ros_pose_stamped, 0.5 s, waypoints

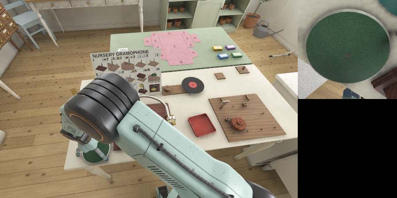R 298 446 16, 0 0 -100, 23 -97 0, 142, tips 0 -87 144, 75 43 144, -75 43 144. Base. Head -8 54. Camera 43 200 759, 58 -8 -81, -14 -99 0
pose: {position: {x: 0.2983, y: 0.4459, z: 0.0157}, orientation: {x: 0.993, y: 0.114, z: -0.002, w: 0.000}}
gripper: {position: 0.1421}
thumb: {thumb_x: 0.0000, thumb_y: -0.0875, thumb_z: 0.1438}
index: {index_x: 0.0750, index_y: 0.0430, index_z: 0.1443}
middle: {middle_x: -0.0751, middle_y: 0.0434, middle_z: 0.1440}
base: {forward: 0.0000, left: 0.0000, turn_left: 0.000}
head: {pan: -0.142, tilt: 0.943}

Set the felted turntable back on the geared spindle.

pose: {position: {x: 0.2978, y: 0.4453, z: 0.0070}, orientation: {x: 0.993, y: 0.114, z: -0.001, w: -0.001}}
gripper: {position: 0.1418}
thumb: {thumb_x: 0.0000, thumb_y: -0.0760, thumb_z: 0.1468}
index: {index_x: 0.0665, index_y: 0.0385, index_z: 0.1473}
middle: {middle_x: -0.0676, middle_y: 0.0389, middle_z: 0.1470}
head: {pan: -0.144, tilt: 0.943}
